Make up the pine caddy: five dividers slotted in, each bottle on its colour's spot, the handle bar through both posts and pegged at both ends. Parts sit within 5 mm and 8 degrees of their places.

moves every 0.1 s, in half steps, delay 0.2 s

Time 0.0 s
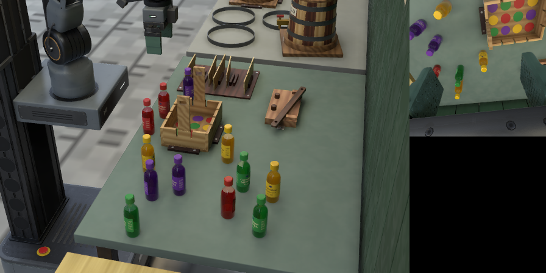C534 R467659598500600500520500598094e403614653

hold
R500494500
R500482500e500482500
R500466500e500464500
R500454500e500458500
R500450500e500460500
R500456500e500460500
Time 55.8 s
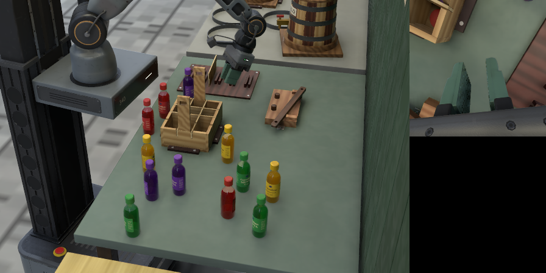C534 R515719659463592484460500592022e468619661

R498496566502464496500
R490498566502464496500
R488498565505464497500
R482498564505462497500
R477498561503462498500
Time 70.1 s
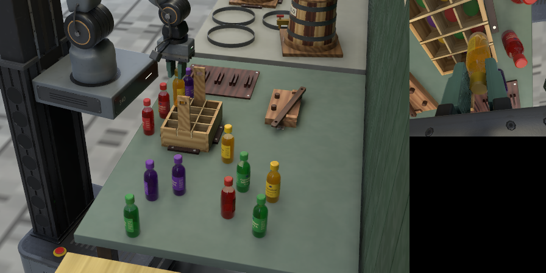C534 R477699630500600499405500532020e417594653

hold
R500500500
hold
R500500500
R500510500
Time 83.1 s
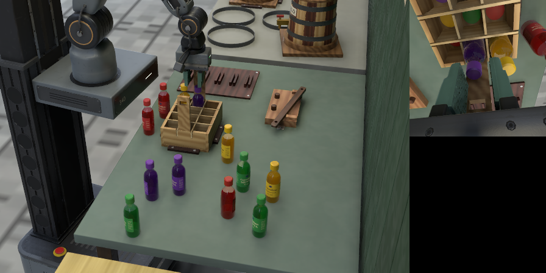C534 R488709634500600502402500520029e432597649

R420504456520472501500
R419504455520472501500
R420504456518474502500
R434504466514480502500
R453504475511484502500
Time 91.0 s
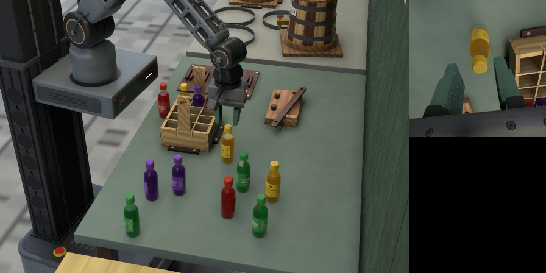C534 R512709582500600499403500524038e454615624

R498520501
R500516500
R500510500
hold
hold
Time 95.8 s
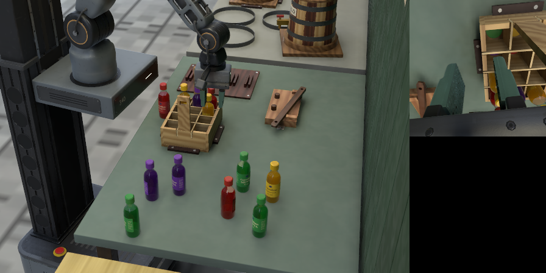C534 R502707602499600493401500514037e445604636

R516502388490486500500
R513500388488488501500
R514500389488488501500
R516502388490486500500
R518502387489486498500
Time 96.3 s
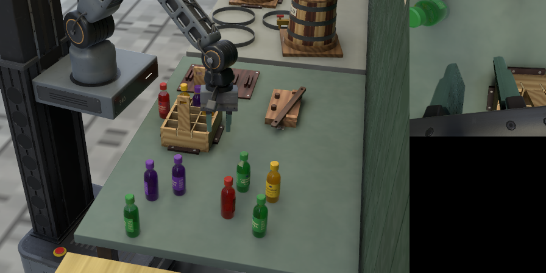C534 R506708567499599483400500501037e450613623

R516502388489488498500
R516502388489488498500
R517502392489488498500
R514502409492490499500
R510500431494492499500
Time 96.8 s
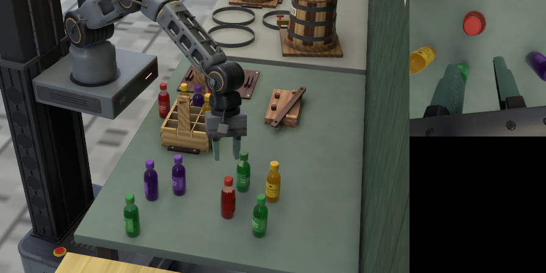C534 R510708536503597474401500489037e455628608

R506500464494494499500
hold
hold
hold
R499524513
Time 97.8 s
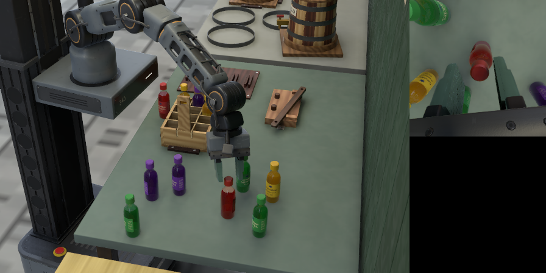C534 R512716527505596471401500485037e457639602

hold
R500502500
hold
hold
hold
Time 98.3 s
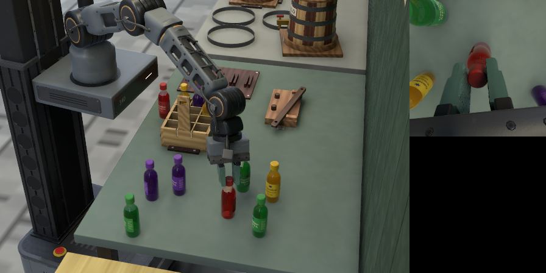C534 R512718527505595471401500484021e457641601

hold
R498478501500500500495
R497458507
R491456536500504500500
R485466565500510500500
R483472586500512500500
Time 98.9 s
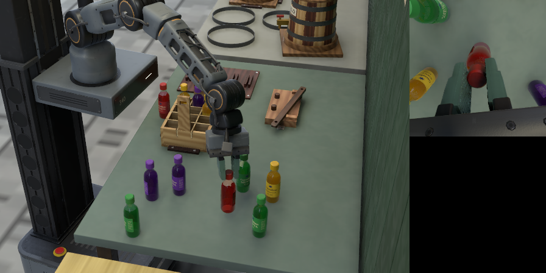C534 R511713529505595471401500485020e456638602

R481476594500512500500
R482480599500512500500
R482480599501512502500
R482480599501512502500
R483480598500512500500
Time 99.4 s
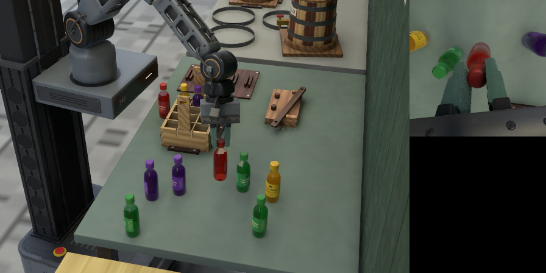C534 R506706554502595469400500496020e452618617

R482480599502514499500
R481480597503514500500
R478480597501512502500
R475482599501512502500
R471486597500512500500
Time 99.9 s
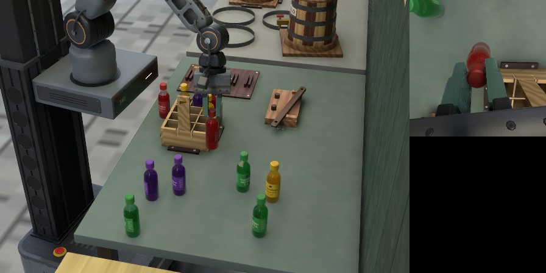C534 R501701581498595470400501508020e445605632

R467492595500514500500
R460498592501514502500
R457500587503512500500
R461502569503510500500
R472504550501508502500
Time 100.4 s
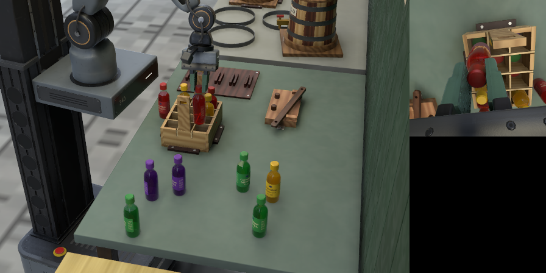C534 R491698607495595470402501520020e434598645

R484504526
hold
R500500500
hold
hold
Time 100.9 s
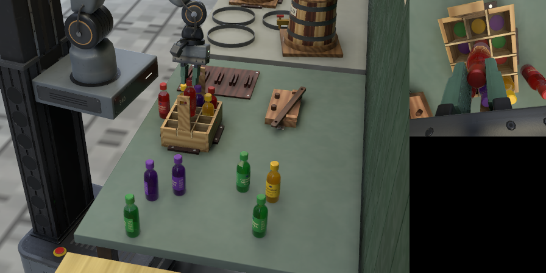C534 R486699616493595471403500524020e429596650

R500510500
R501524502
R501536502
R500544500499500498500
R500554500
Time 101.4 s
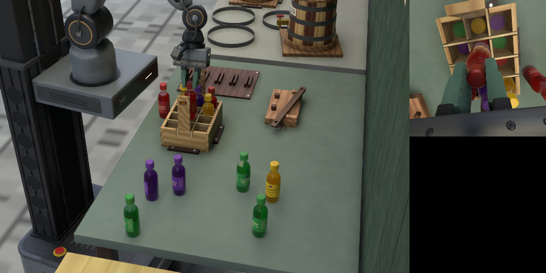C534 R486703616493595471403500524020e431596649

R500560500500500500510
R500544500500500500508
R500524500
hold
R500502500
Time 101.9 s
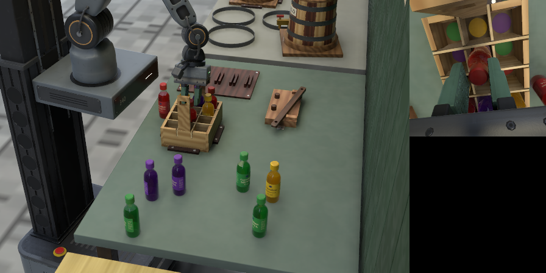C534 R487716616493595470403501524030e441600646

hold
hold
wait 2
R500476500
R499452496
R493436480504500499500
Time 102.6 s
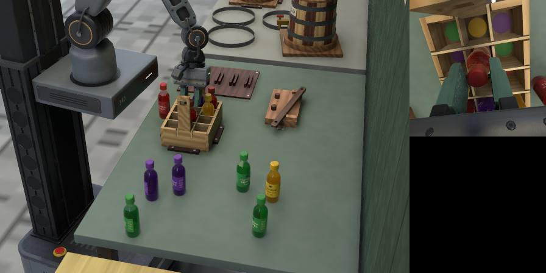C534 R486716616493595470403501524028e442601646

R488430462507500500509
R480436441509500499500
R474450423510500497500
R471474410510500497500
R470494406509500499500
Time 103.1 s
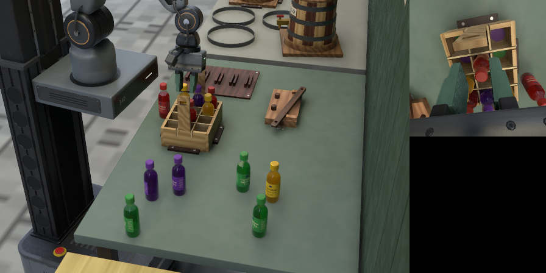C534 R483699606495597476403501524028e429596647

R470510406509500499500
R470518403509500499500
R470522406509500499500
R470524406509500496500
R470526406509500496500
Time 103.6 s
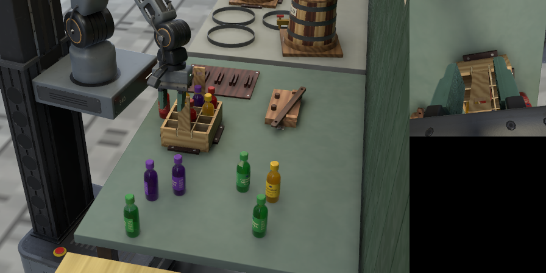C534 R475699582496599485403500524037e429598637

R470526406509500499500
R470526406509500499500
R470524409509500499500
R476520424507500500500
R483516446504500499500
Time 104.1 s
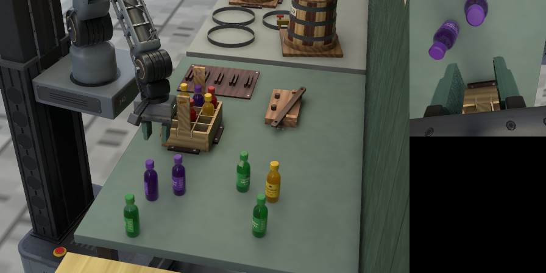C534 R465706554499600496403500524037e432606618

R492508471502500499500
hold
hold
hold
R502524513
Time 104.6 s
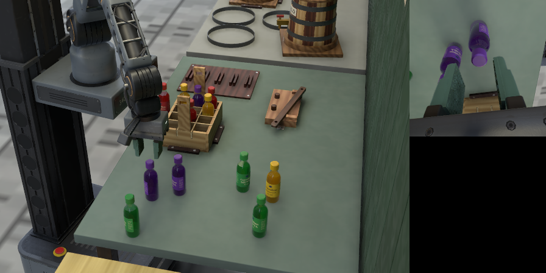C534 R462708544500600500403500524037e432613609

R503546522
R504542517
R502528506500500500480
R498520501
R500516500
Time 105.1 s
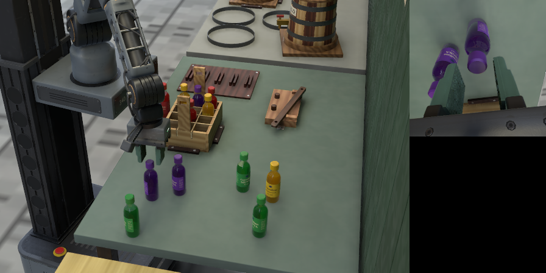C534 R463716547500600499403500524037e433614608

hold
hold
R500500500500500500494
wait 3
R500478500
R502458506
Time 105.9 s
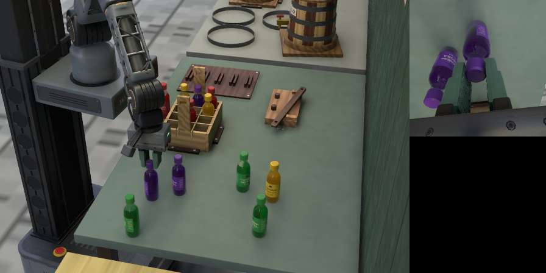C534 R463719547500600500403500524020e434616606

R503456535
R505464565
R505470583
R503474594
R502476596
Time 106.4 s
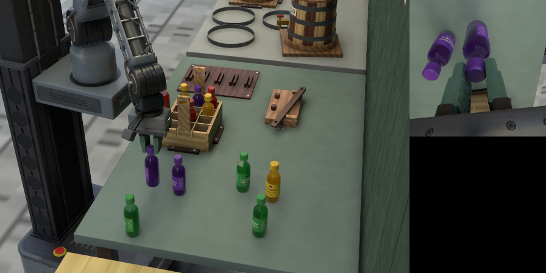C534 R463711552500600499403500524020e432609614

R502476596
R502476596
R505476597
R513476594
R520476594
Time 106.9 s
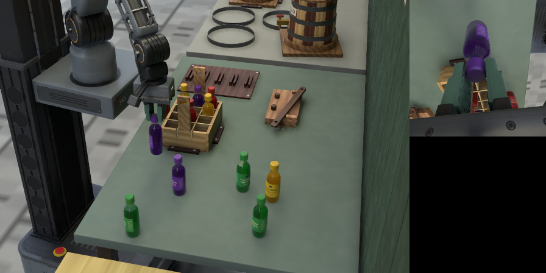C534 R464704578500600499403500524020e426598633

R528478591
R535484583
R531498561
R521510537
R512510516
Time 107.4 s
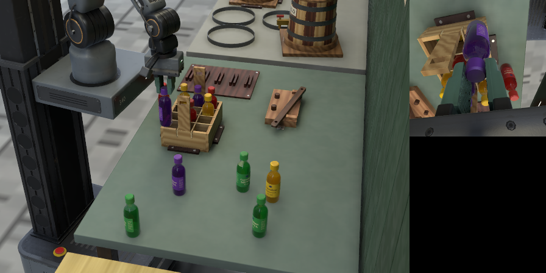C534 R471698606500600499403500524020e420594648

hold
hold
hold
R500510500
R500522500
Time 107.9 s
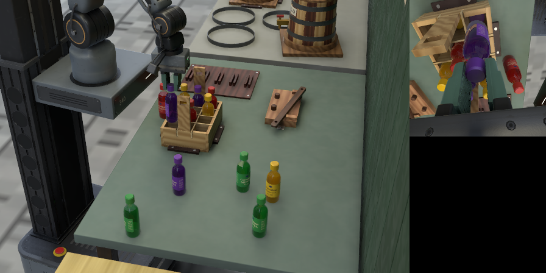C534 R474699611500600500403500524020e421594648

R500536497
R499546498
R500554500
R500558500500500500510
R500544500500498500508
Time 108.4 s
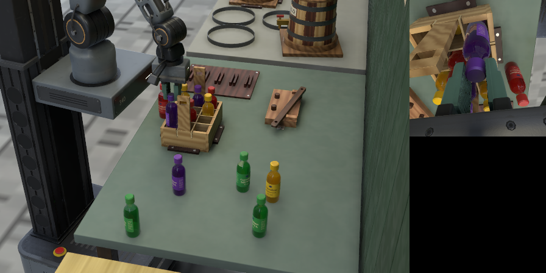C534 R474709611500600500403500524020e426596645

R500524500
hold
hold
hold
R500500500
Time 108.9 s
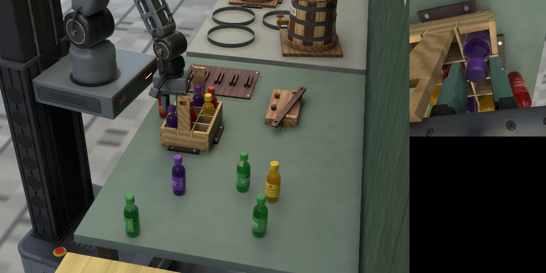C534 R474717611500600500403500523028e433598639

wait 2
R500478500
R500450500
R502426499
R505412494500500500509
R513424481
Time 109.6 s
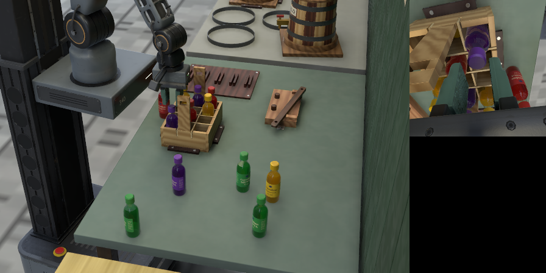C534 R474709611500600500403500523028e429597642

R527444466
R544470444
R555490429
R562500422
R564504420
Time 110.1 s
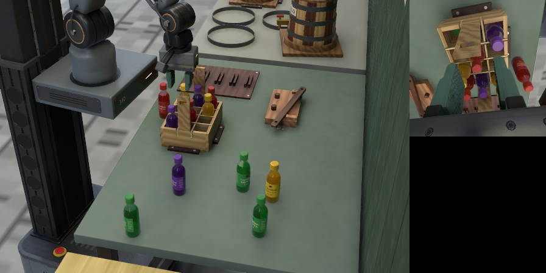C534 R481694601500600500403500523037e424595645

R562510422
R562518422
R562526422
R562530422
R560532423
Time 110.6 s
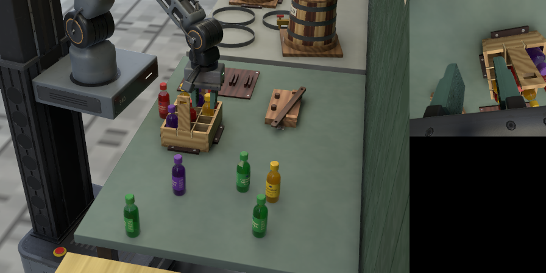C534 R498696579500600500403500523037e441604629

R560532423
R560532423
R560532426
R549526438
R535518456
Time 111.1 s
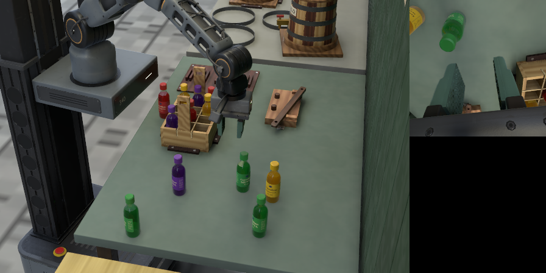C534 R515704558500600500403500523037e455624613

R518510477
hold
hold
hold
R505524514
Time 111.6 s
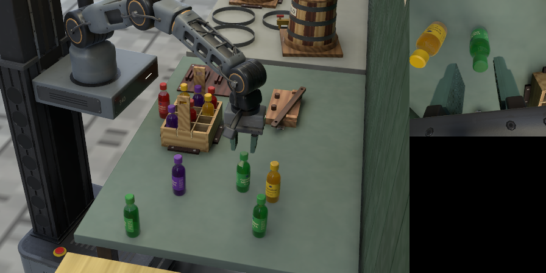C534 R521708550500600500403500523037e461639607

R506544525500502500500
R504542519
R500530507500500500479
R500522500
R500516500
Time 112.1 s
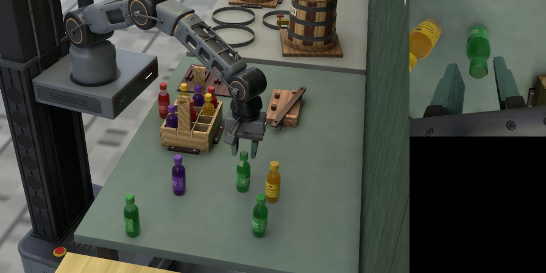C534 R522715553500600500403500524037e462639608

R500508500
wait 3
R500500500500500500495
hold
hold
R500476503
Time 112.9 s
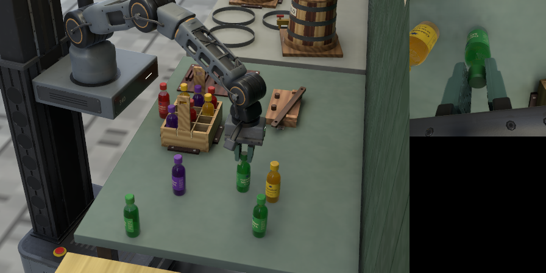C534 R522719553500600500403500524020e463640607

R496454508
R486446532
R473448559
R464448574
R462452581500500500500
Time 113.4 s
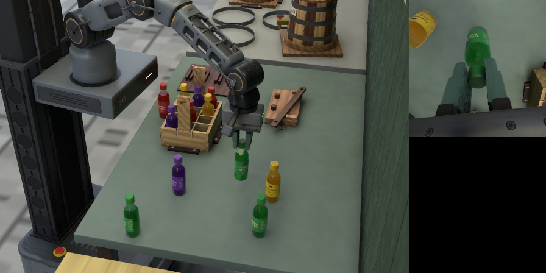C534 R520710558500600500403500524020e461633610

R463454583
R463454583
R461454584
R461454584
R463454583
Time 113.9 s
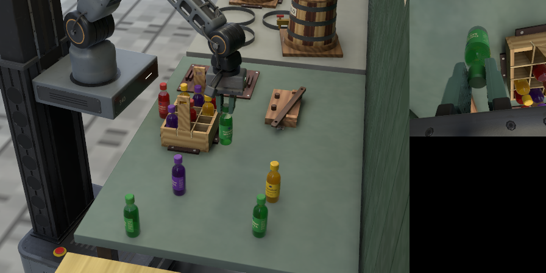C534 R510696581501600499403501524020e450611625

R463454583
R461456584
R461458584
R461468587
R459484588
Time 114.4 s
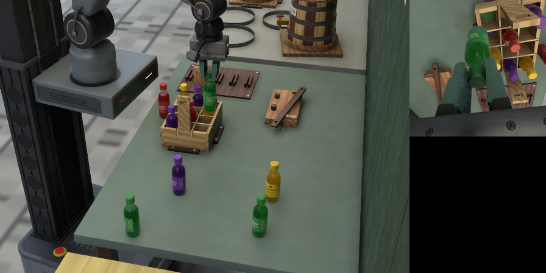C534 R500685602501600499403501524020e434599641

R464502580
R470522565
R481550543
R492572523
R497572510
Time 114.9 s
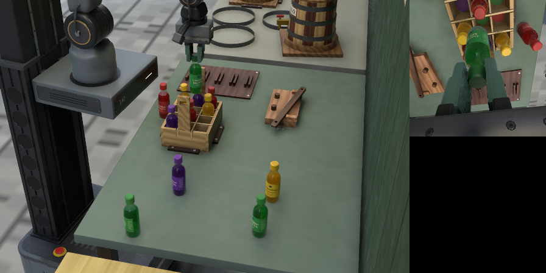C534 R490683624501600499403501524020e420594652

R498556504
R498528501
hold
R500500500
hold
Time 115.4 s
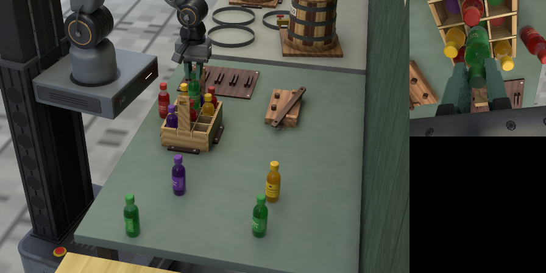C534 R489699627500600500403500524020e427595650

hold
R500510500
R500522500
R500534500
R500546500
R500556500
R499560498500500500510
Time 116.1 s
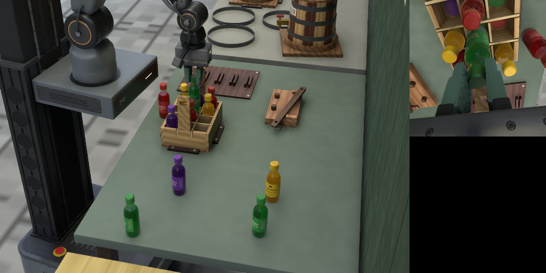C534 R489704627500600500403500524020e430596648

R499542498500500500509
R500522500
R498508501
hold
R500500500
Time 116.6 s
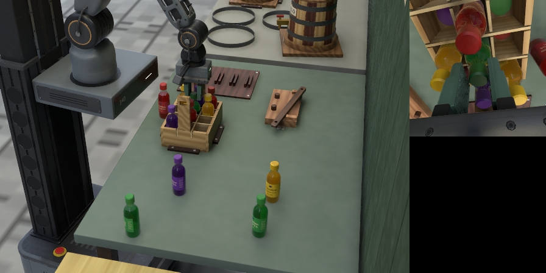C534 R489716627500600500403500524025e440600645

hold
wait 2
R500476500
R502454496498500501500
R508456477496496501500
R518470453491490501508
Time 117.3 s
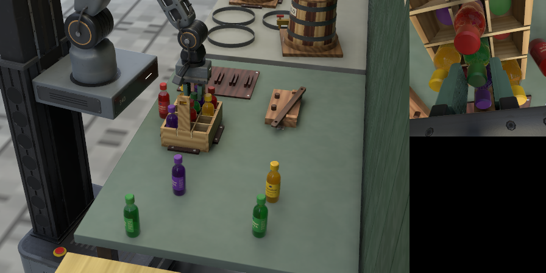C534 R489716627500600500403500524029e438599645

R529486423488486504500
R538496405485482503500
R542502397482480503500
R543502395481478501500
R545502397480478499500
